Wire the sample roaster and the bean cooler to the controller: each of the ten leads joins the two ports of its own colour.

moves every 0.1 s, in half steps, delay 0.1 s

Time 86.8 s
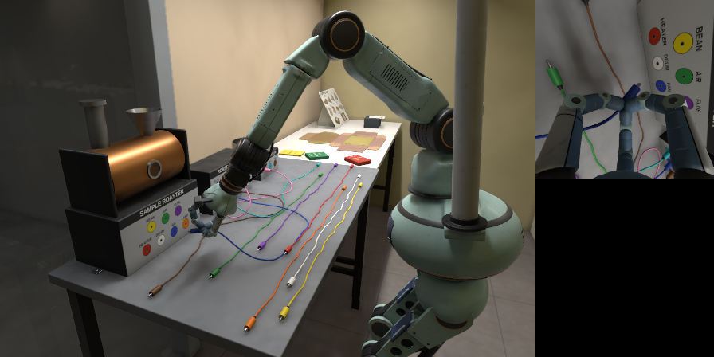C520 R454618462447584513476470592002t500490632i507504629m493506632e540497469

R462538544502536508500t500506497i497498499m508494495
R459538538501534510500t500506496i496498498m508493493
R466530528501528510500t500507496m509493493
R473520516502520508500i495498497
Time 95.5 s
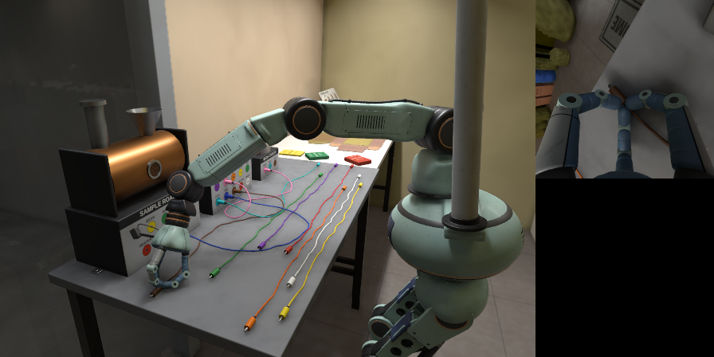C520 R437633422482581444526559576006t500487631i509505632m492504632e524536469

R581434445499488490500t500502499i493497496m506497496
R594442439499488487500t500503499m507497495
R602450437500486486500i492496495m508497494
R610456440501486484500t500503499i491496494m509497494
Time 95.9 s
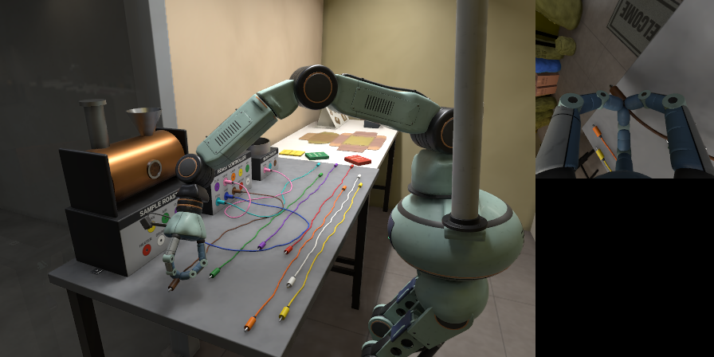C520 R455620410492582443525557578003t500490629i509503632m491503632e531516464

R615460448501486484500m510497493
R620462458501488484500t500502500i490497494
R622464469503488485500
R626466486503490485500m511497494
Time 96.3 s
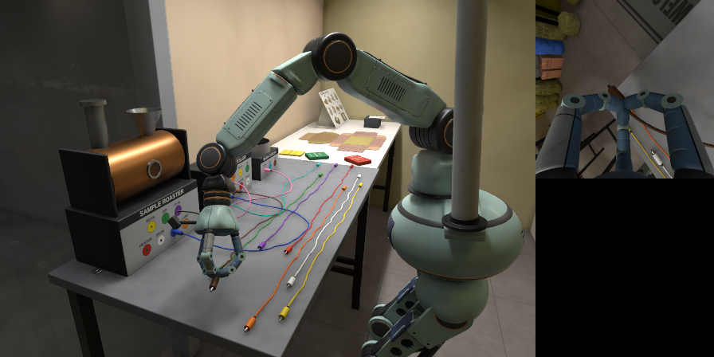C520 R480611400505582443523554581002t500491629i508502632m491502632e540501460

R625470505502492482500t500502499m511496493
R623474531503498481500t500503499i490497493
R613480554506504480500
R599484578506510480500m511496493
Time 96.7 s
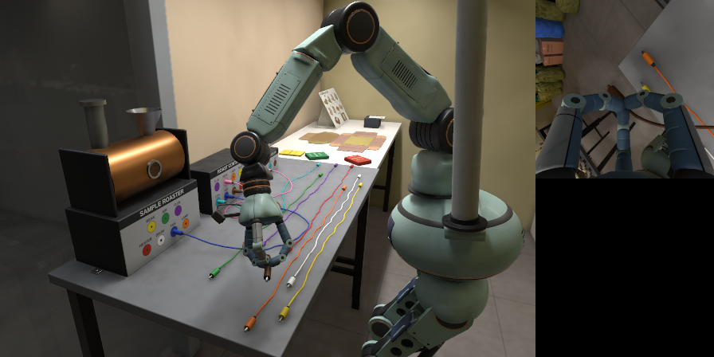C520 R506605403516582446527549583001t500491630i508502632m492502633e551487463

R589488595506516480500
R576490608507522481500i489496493
R564494615506526483500
R556496619506532483500
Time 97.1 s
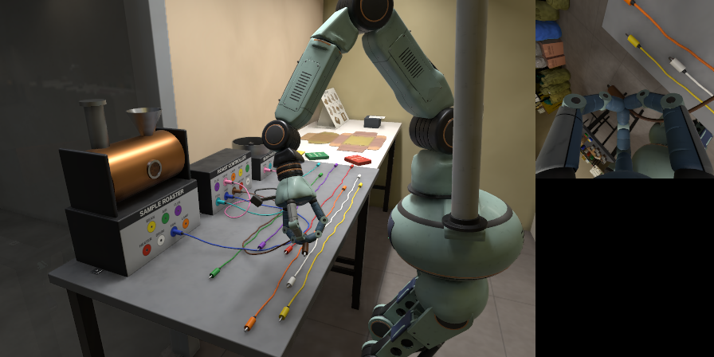C520 R524602424519582446544541579001t500491630i508502633m492502633e560477475

R550498622505536484500t500504498m512496492
R546500625505540484500
R544500621504542486500
R540502616505544489500
